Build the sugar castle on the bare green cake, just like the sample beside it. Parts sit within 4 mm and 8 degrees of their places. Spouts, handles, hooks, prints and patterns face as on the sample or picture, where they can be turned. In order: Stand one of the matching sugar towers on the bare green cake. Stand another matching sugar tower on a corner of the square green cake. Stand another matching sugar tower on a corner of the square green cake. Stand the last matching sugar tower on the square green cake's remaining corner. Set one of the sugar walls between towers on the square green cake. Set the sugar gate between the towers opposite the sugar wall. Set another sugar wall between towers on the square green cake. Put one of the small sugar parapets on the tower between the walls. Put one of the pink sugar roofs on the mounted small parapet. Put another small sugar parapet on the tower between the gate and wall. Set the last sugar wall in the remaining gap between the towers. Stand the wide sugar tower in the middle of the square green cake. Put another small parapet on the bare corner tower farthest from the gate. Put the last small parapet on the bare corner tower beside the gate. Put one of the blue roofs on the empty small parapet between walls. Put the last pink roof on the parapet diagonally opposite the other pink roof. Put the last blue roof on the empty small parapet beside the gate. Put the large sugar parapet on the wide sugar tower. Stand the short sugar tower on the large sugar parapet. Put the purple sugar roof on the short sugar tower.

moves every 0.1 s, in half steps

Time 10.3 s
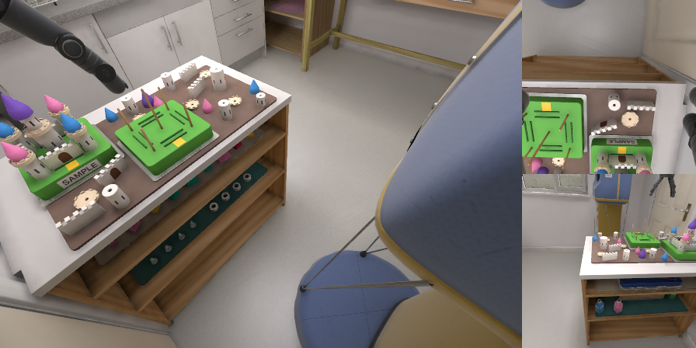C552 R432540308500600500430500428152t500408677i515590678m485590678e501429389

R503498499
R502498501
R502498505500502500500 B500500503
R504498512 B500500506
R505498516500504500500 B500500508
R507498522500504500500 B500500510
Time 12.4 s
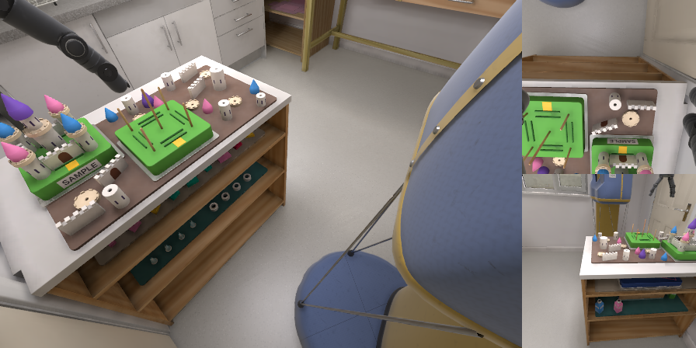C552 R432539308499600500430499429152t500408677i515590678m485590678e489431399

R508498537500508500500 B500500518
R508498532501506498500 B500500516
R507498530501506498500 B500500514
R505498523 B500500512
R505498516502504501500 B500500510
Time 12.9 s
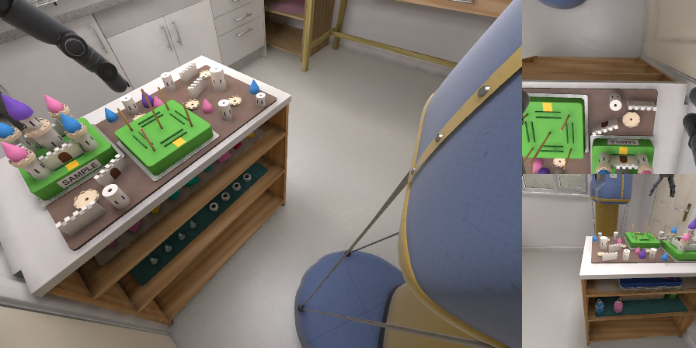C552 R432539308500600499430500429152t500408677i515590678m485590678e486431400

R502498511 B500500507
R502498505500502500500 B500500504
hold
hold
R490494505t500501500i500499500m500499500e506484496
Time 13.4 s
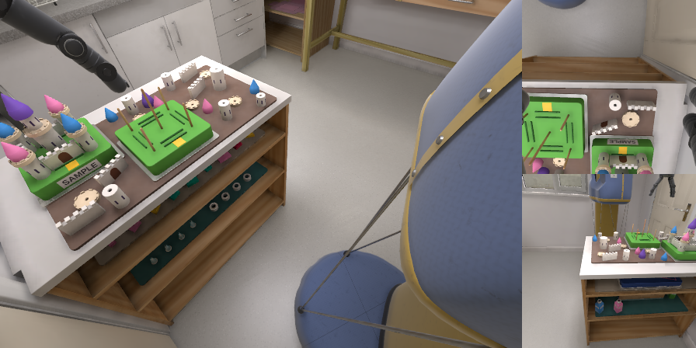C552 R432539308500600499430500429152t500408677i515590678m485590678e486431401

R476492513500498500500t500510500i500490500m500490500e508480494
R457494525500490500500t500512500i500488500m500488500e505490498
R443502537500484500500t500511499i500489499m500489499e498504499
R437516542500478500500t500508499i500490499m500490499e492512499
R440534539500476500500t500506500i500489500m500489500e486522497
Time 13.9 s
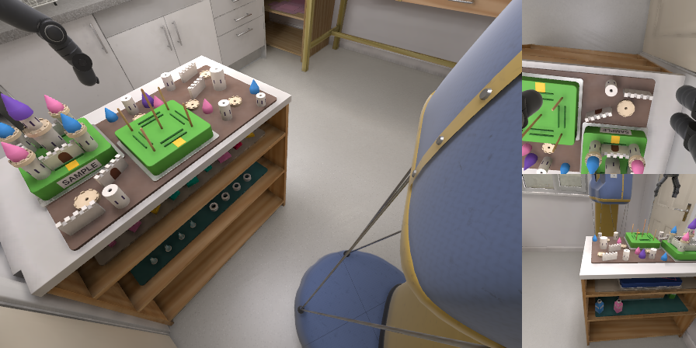C552 R420540316501600499438500422129t500423677i515575678m485575678e486429400

R448556533501474503500t500506500i500488500m500488500e480532495
R456574529501472503500t500506500i500488500m500488500e479540495
R465588522501470503500t500507500i500488500m500488500
R473594518501470503500t500508500i500488500m500488500
R481598512501470503500t500509500i500488500m500488500
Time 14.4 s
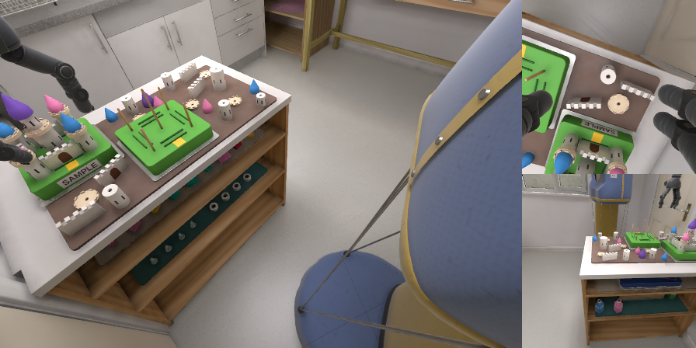C552 R409560324501600500460500408101t500433677i515556678m485556678e481439398

R486602510501470503500t500509500i500488500m500488500e475556493
R491604507500468500500t500509500i500488500m500488500e474556489
R492602504500470500500t500509500i500488500m500488500e476556490
R496600501499474502500t500510500i500488500m500488500e478558490
R500592500501478503500t500511500i500489500m500489500
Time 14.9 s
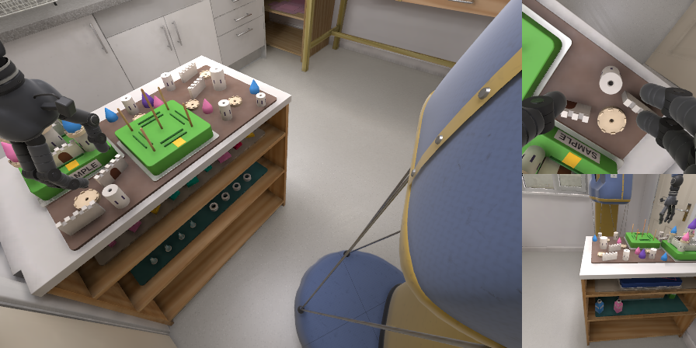C552 R405587326501600500485500401068t500447677i515538678m485538678e475453396

R502568501501486503500t500512500i500495500m500495500
R500542500499494502500t500512500i500496500m500496500
R501518498t500512500
Rt500501500i500498500m500498500
Rt500503499i500495499m500495499
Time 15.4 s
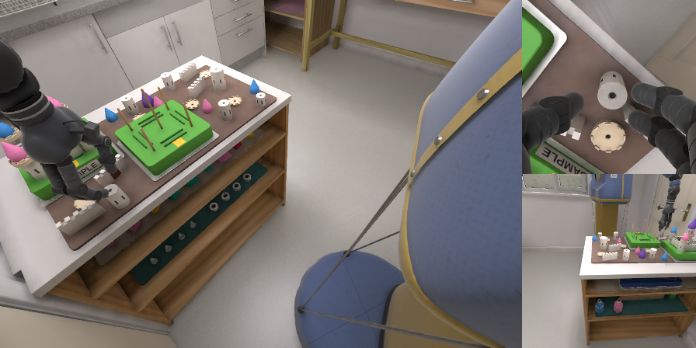C552 R405598326500600500492500400045t500463677i515531678m485531678e473459396

Rt500502500i500499500m500499500
Rt500506499i500498499m500498499
Rt500502500i500502500m500502500
R501496496t500502500i500499500m500499500
Ri500502501m500502501
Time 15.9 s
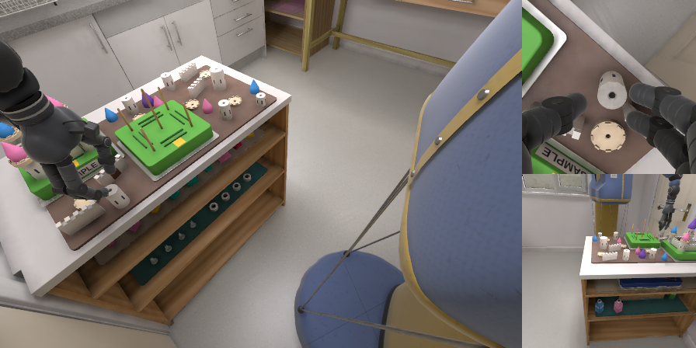C552 R405598326500600500492500400040t500467676i515529677m485529677e473459396

R501496496
hold
hold
R499504496
R500514494502500501500
R502530494
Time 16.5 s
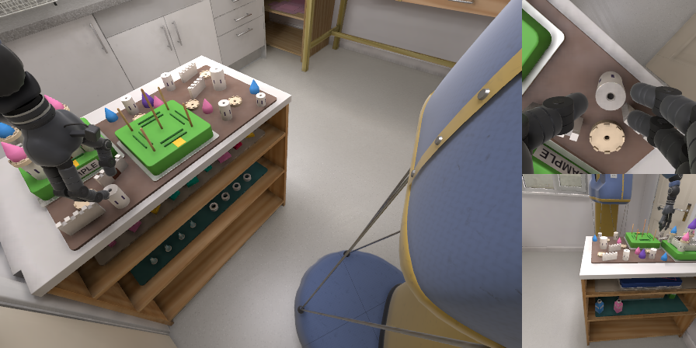C552 R405600326500600500492500400040t500468676i515530678m485530678e472460395

R501540496
R501540498
R503534499e493524495
R503522499
R501512496
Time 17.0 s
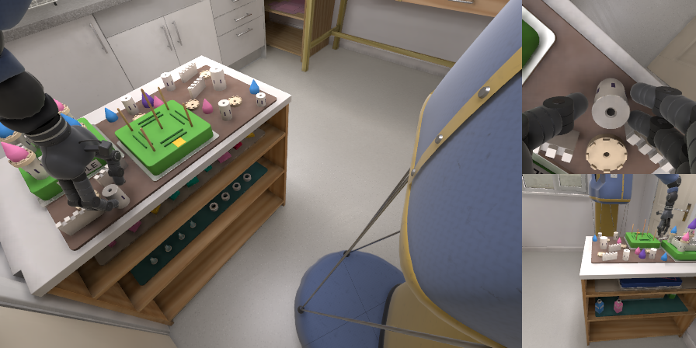C552 R405609326500600500492500400040t500468676i515530678m485530678e471466394

R501506496
hold
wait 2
Rt500504500i500495500m500495500
R501498498
Rt500504500i500494500m500494500
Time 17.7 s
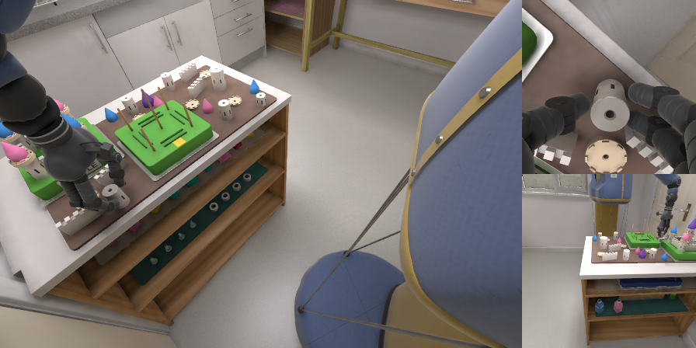C552 R405610325500600500492500400034t500470676i515527678m485527678e470467394

Rt500504500i500495500m500495500
Rt500504500i500495500m500494500
Rt500499500i500494500m500500499
Rt500499500i500494500m500500499
Rt500503499i500499499m500497499
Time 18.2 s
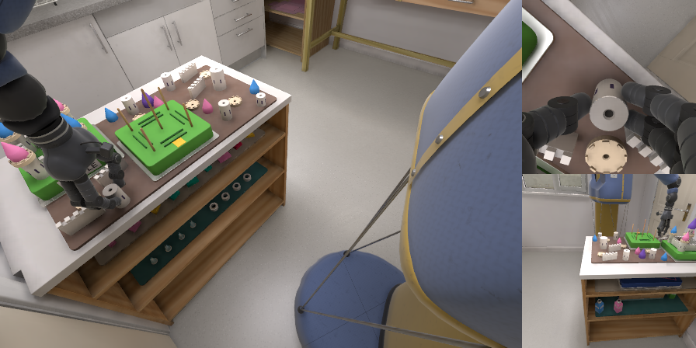C552 R405610325500600500492500400029t500471677i515521679m485524678e470467394

Rt500508498i500498498m500494499
hold
R501488498t500508498i500496499m500494499
R501472498i500495499m500493498
R500444500500496500500
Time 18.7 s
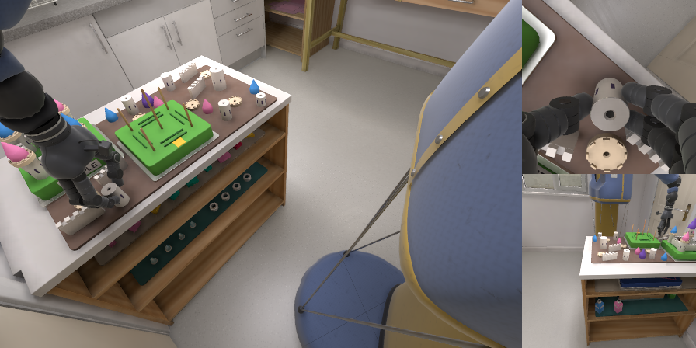C552 R405608326500600500492500400026t500473676i515521678m485524678e471466394

R500414506500490500500m500492498e516440508
R498398518500484500500t500508498i500494498
R499400534500480500500t500509497m500491497
R495412551500480500500t500510497i500493498
R494426568501480498500e531446528
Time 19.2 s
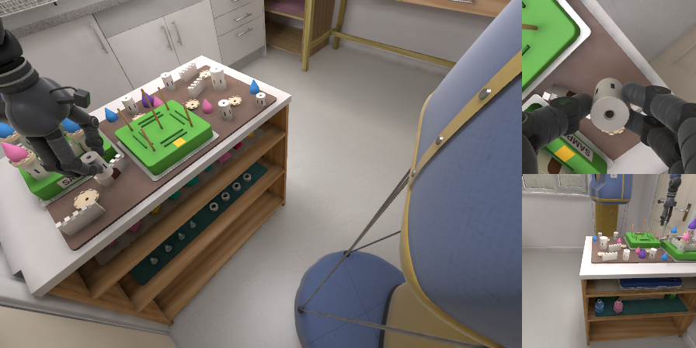C552 R405585333499600500506500400026t500473676i515521678m485523678e478448400

R490440583501478498500m500491497e532454530
R488452595500476500500e534462537
R489466606500476500500e534472541
R489478611501476498500e529482538
R489488612503476499500e526492536
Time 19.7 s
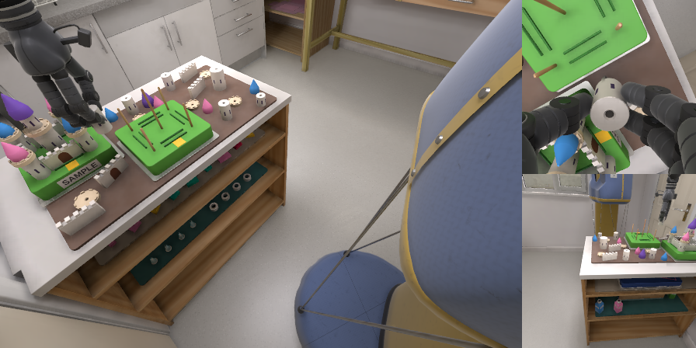C552 R401574359500600500527500404026t500473676i515521678m485523678e487438410

R487494610502478501500e522514546
R489498592500484500500e518528546
R494502566500492500500e512526534
R498500535
R499496510
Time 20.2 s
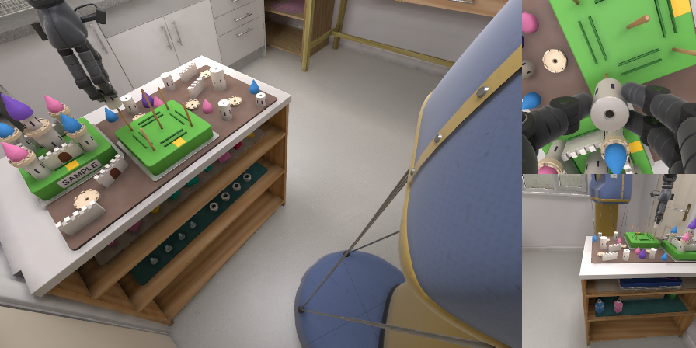C552 R399574380500600499538500408026t500473676i515520678m485523678e492441420

hold
R501496496
R501498498
R501500498502498501500
R501506498499496502500
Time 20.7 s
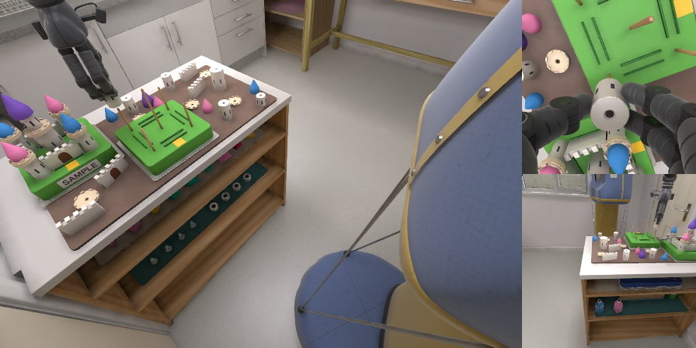C552 R398574381500600500539500408026t500473676i515520678m485523678e492441419

R501510496499496502500
R501512498499496502500
R499514496
R501516496
R501524496
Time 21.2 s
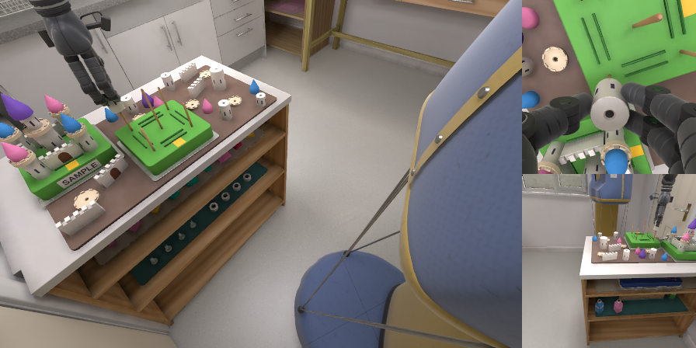C552 R398578380498600500541500409026t500473676i515520678m485523678e491443420

R501536498
R501548498
R501554498499500502500
R503554497e489560513
R503546499e490564516
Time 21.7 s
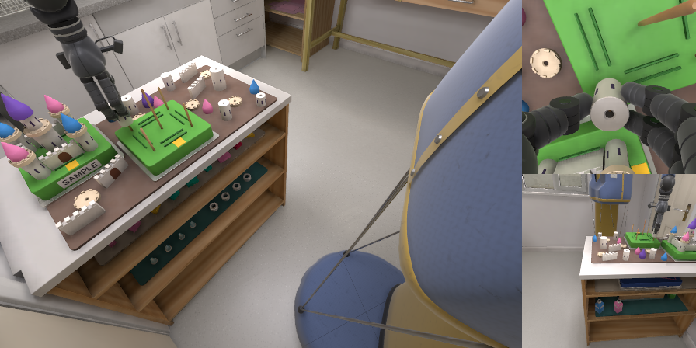C552 R398591380498600499541500409026t500473676i515520678m485523678e489453422

R503536497
R501522498
R501510496
hold
hold
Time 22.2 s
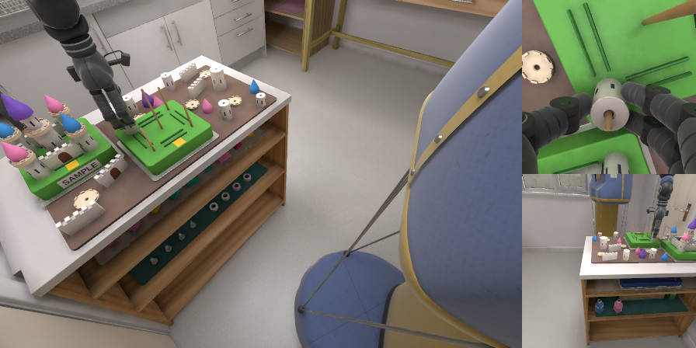C552 R398597380498600499541500409026t500473676i515520678m485523678e488459424

R501498498
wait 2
Rt500505498i500497499m500495498
Rt500501500i500499500m500500501
Rt500499500i500502500m500502500
Rt500497500i500503500m500503500
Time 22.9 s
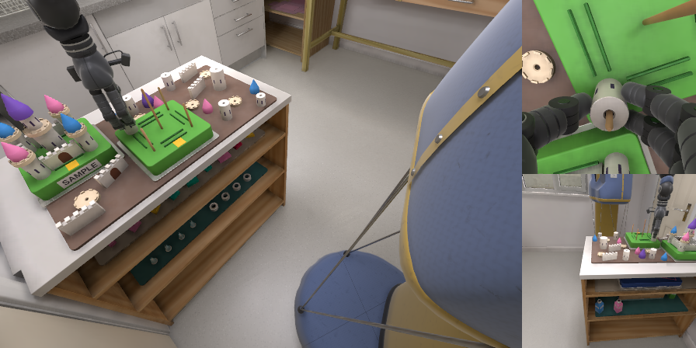C552 R398597380498600499541500409028t500472677i515521678m485524679e488459424

Rt500496500i500504500m500504500
Rt500495500i500509500m500506500
Rt500498500i500507500
hold
hold
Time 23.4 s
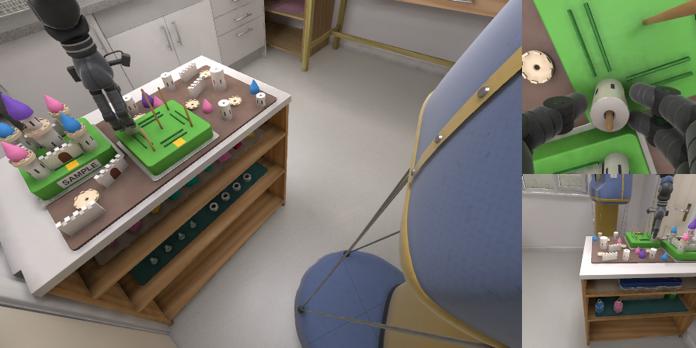C552 R398598380498600499541500409040t500468677i515530678m485531678e488459424

hold
R501488498
R501474498
R500450500
R499426502
R492424516e508460494
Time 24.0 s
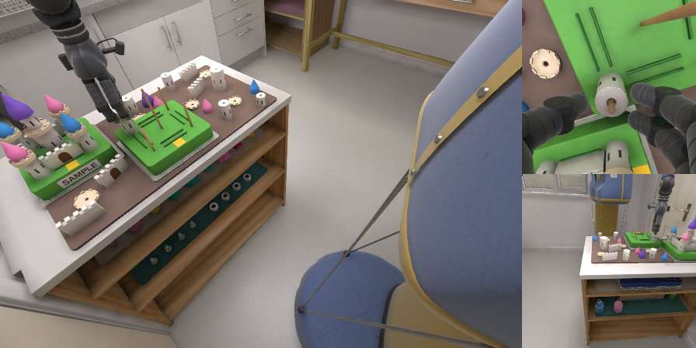C552 R398588381497600499541500409040t500468677i515530678m485531678e490454424

R482448540501502498500
R468474567
R459490587501504498500
R457498595e487536500
R457506595503504499500e484550499
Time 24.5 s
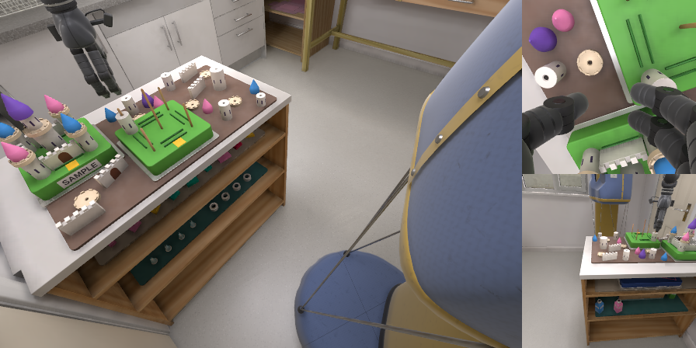C552 R389582399499600499539500408040t500468677i515530678m485531678e491453424

R460520590
R465534577502504501500
R472550562e475578492
R481566544502504501500e474586489
R489570526e477572486
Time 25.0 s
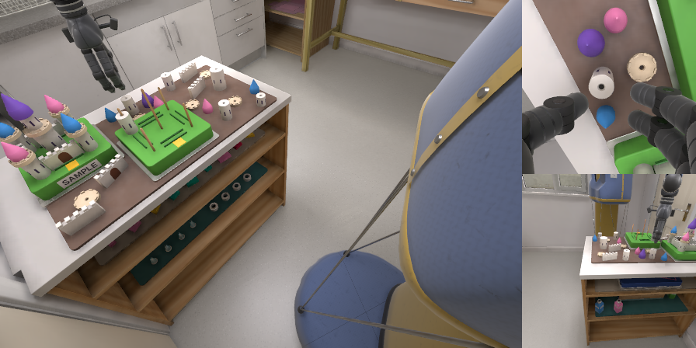C552 R380593418500600499536499407040t500468677i515530678m485531678e486469423

R495554509e482550485
R500530500e490534492
hold
R503500499502500501500
hold
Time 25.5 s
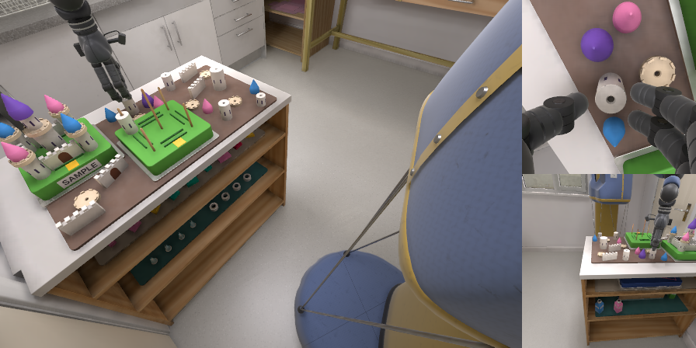C552 R380601420500600500536500407040t500468677i515530678m485531678e484474422

R501498496
hold
hold
R501494496
hold
hold
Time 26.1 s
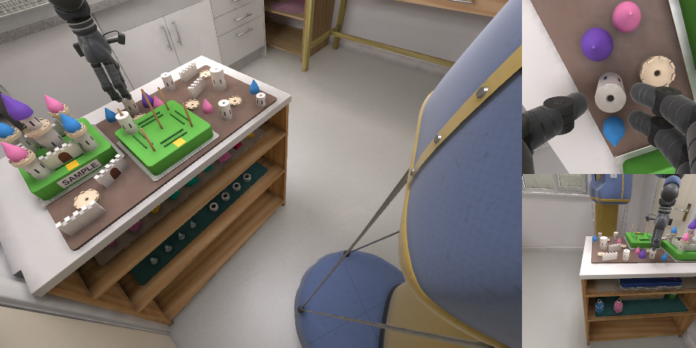C552 R379601420500600500536500407040t500468677i515530678m485531678e484474422

hold
R503508499
R503518499
R503530499
R501534496
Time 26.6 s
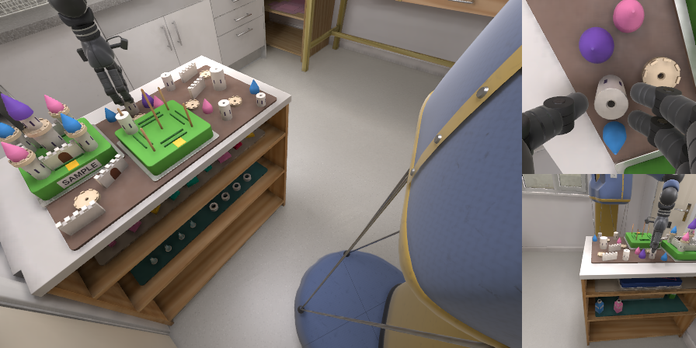C552 R379605420500600500536500407040t500468677i515530678m485531678e484477422

R501530496
R501518496
R501506498
hold
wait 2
Rt500505500i500495500m500494500
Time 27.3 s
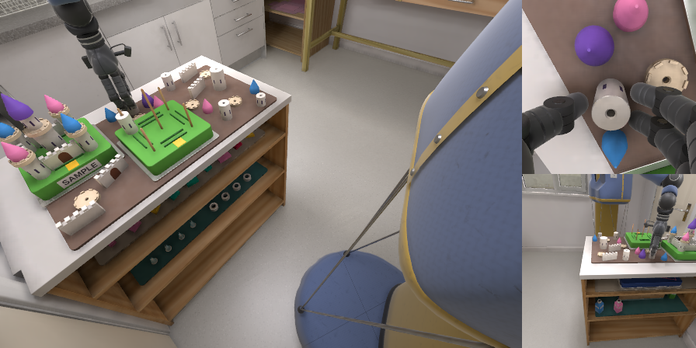C552 R379609420500600500536500407040t500468677i515530678m485531678e483481421

hold
Rt500505500i500495500m500494500
Rt500505500i500495500m500494500
Rt500505500i500495500m500499500
Rt500500499i500495500
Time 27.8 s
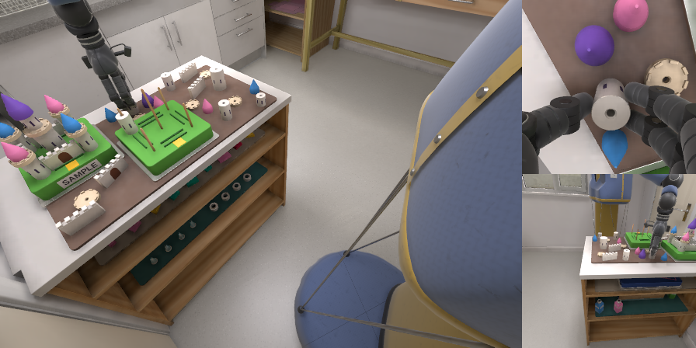C552 R379609420500600500536500407028t500474677i515524678m485525679e483481421

Rt500503499i500499499m500496499
Rt500506498i500497498m500493498
Rt500509497i500496498m500492497
Ri500495499m500493498
R503488497t500508498
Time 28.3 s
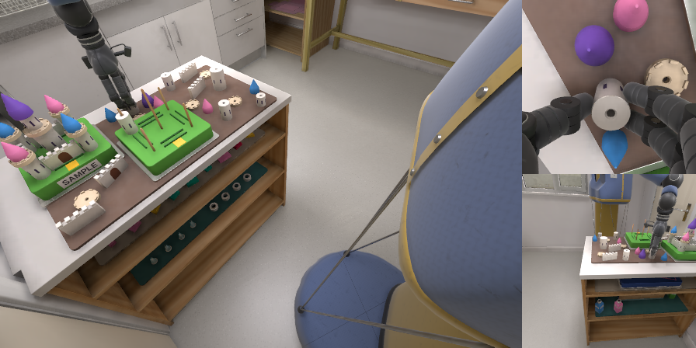C552 R379610420500600500536500407026t500474676i515523678m485524678e483481421

R503474497
R503448497500496500500i500495498m500492498
R506422496500490500500i500494498
R513402492500482500500t500509497
R524398487500478500500t500510497i500494498m500491497
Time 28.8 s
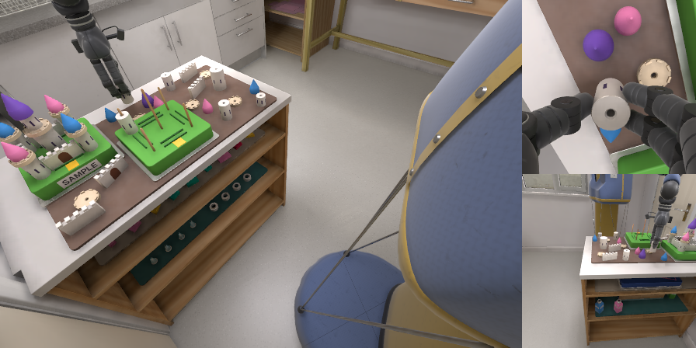C552 R381595420499600500542501409026t500474677i515522678m485524678e486470424

R536406483500474500500t500511497i500493498e525430515
R545418480499474497500e530434517
R558432473499474497500e536440523
R570444469499474497500e545444530
R583458463499474497500
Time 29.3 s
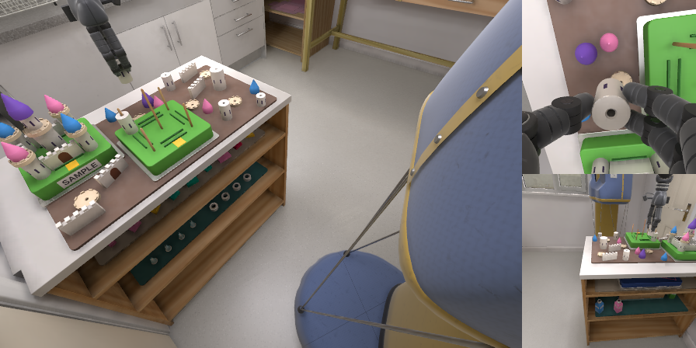C552 R394576414499600500562501422026t500475677i515522678m485524678e498451432

R590470459499474497500
R593486458498474499500
R593498458498474499500
R578508465499480497500e533492526
R551516475499490497500
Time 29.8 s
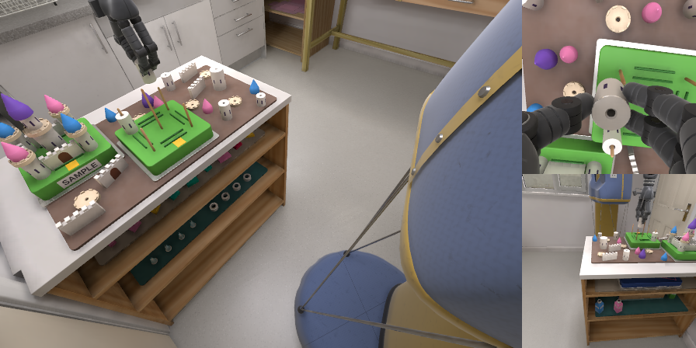C552 R416573405499600500578501437026t500475677i515522678m485524678e511443443

R524516487501496498500
R509510493
hold
R501496496498500499500
hold
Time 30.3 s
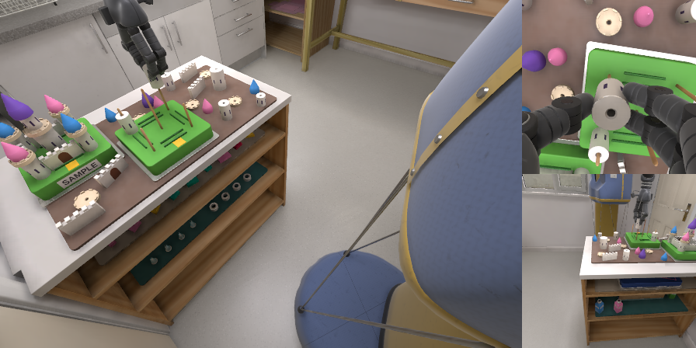C552 R420576404500600500579500439026t500475677i515522678m485524678e512444444

hold
R499498497500498500500
R499500497500494500500
R499504497500494500500
R501506498499494502500
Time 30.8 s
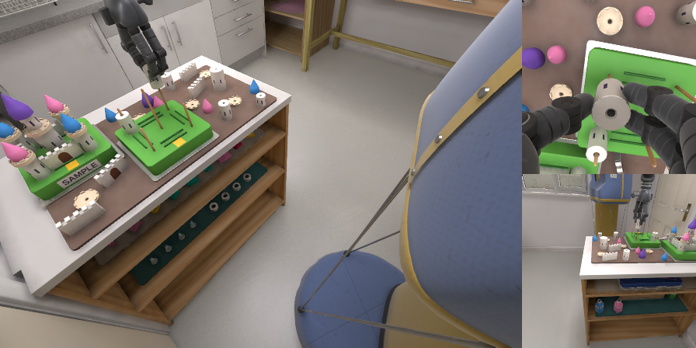C552 R419576404500600500581500441026t500475677i515522678m485524678e512444443

R501510498
R503518499
R501532496
R501544496
R501550498
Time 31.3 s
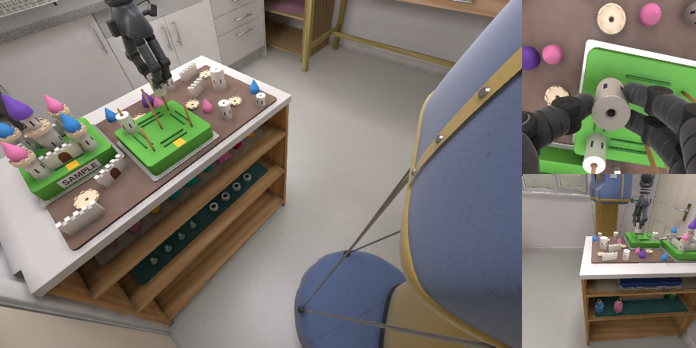C552 R419584404499600499582500442026t500475677i515522678m485524678e511449444

R501552498e482534498
R501550496
R501540496
R503530497
R501516498
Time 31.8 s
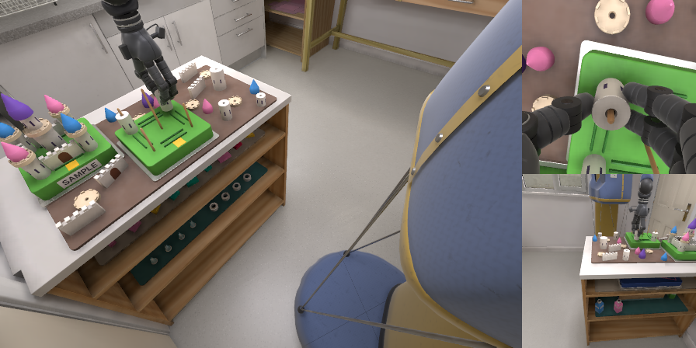C552 R419596404499600499582500443026t500475677i515522678m485524678e508456444

R501504498
hold
hold
R501498498t500505498i500496499m500495499
Rt500499500i500499500m500499500
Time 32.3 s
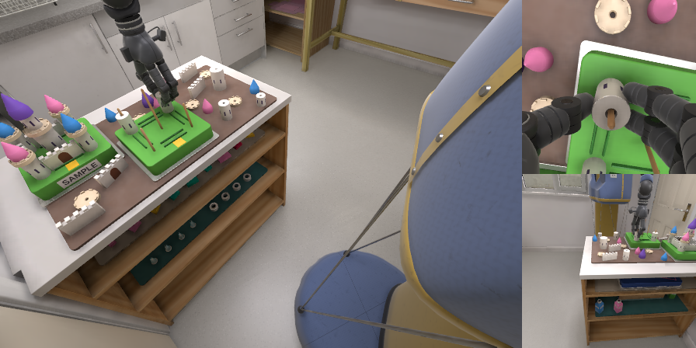C552 R419597404499600499582500442026t500474677i515523678m485524679e507457444

Rt500499500i500502500m500502500
R501496496t500498500i500503500m500503500
Rt500497500i500504500m500504500
Rt500494500i500506500m500505500
Rt500496500
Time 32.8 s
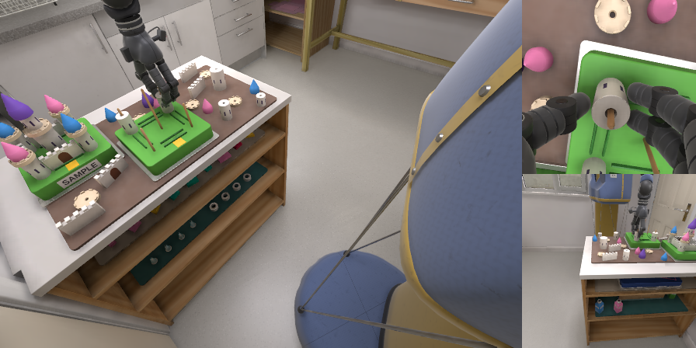C552 R419597404499600499582500442037t500469677i515528678m485530679e507457444

hold
hold
hold
R501490498
R501476498
R501454498
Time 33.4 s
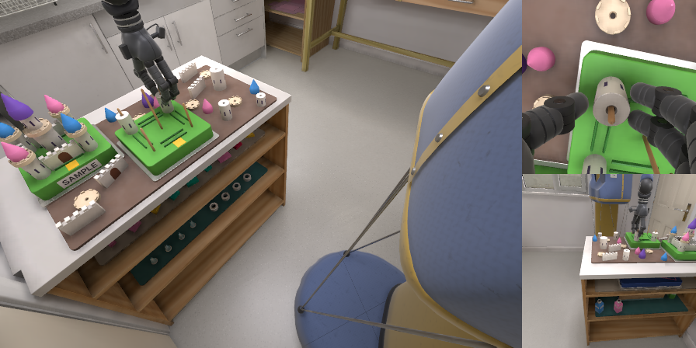C552 R419594404499600499582500442040t500468677i515530678m485531679e508456445

R500430500
R497426516e512460496
R490444541
R481468567501500498500e509506510
R476486589e508536520
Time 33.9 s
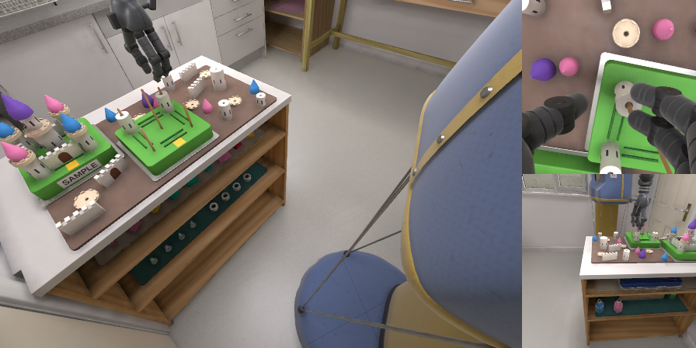C552 R416581414499600499582500443040t500468677i515530678m485531679e512448446

R474496599
R472500598
R473502596
R474510595e489548507
R476524589502502501500e484558505
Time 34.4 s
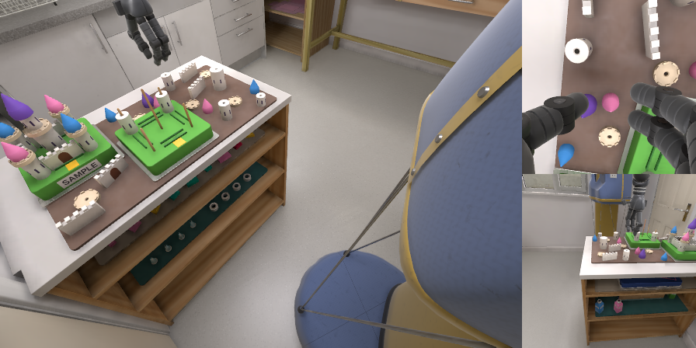C552 R408583441500600499582499443040t500468677i515530678m485531679e512456449

R478540581
R482552564
R487562544504500501500
R493562525e482568498
R497548509e490564503
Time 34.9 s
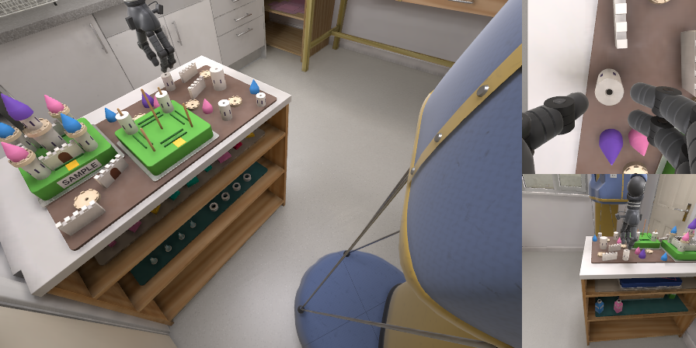C552 R404598454500600499581500442040t500468677i515530678m485531679e508469448

R501528503
R503510497
R502500494
hold
hold
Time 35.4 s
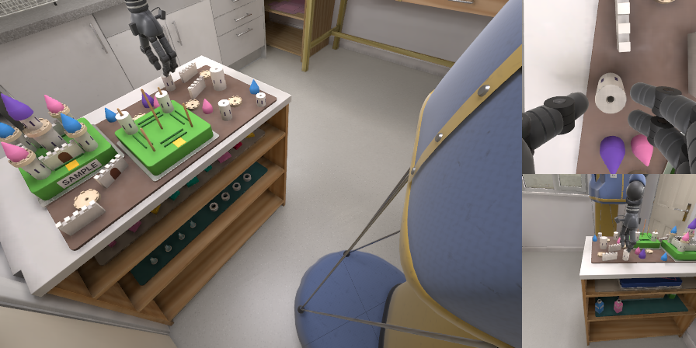C552 R404601455499600500581500442040t500468677i515530678m485531679e508474449

hold
R501506496
R501516496
R501530496
R501534498
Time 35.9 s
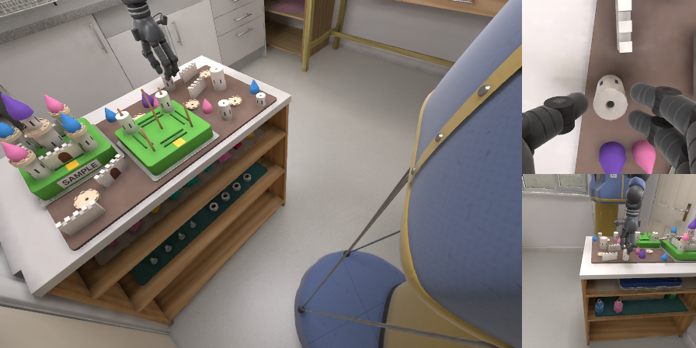C552 R404606454500600500581500442040t500468677i515530678m485531679e507476449

R501528498
R501518498
hold
hold
hold
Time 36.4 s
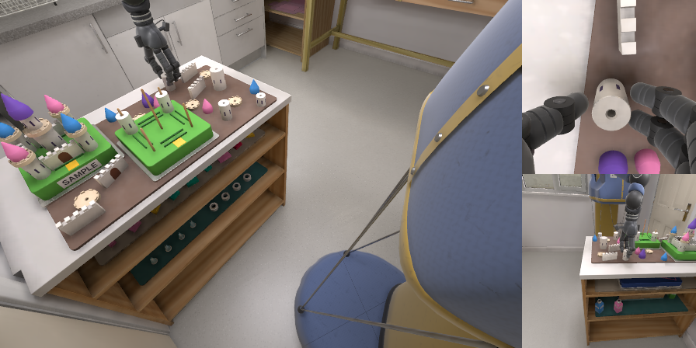C552 R404609454499600500581500442040t500468677i515530678m485531679e506479448

hold
Rt500505500i500496500m500494500
Rt500506500i500495500
Rt500506500i500495500m500493499
Rt500506500i500495500m500493499
Rt500503500i500495500m500497500
